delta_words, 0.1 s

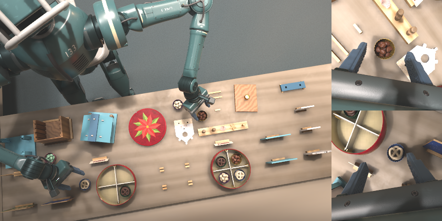R -383 1056 -82, 39 88 -26, -67 8 -73, 72. L 159 1095 218, 37 87 -33, -67 0 -74, 72. Base. Camera 1182, 0 98 20, 100 0 0

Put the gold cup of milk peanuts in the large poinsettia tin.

R right 8 down 35 near 6 tipaway 3 cw 6 tipleft 9 L right 0 B500500500
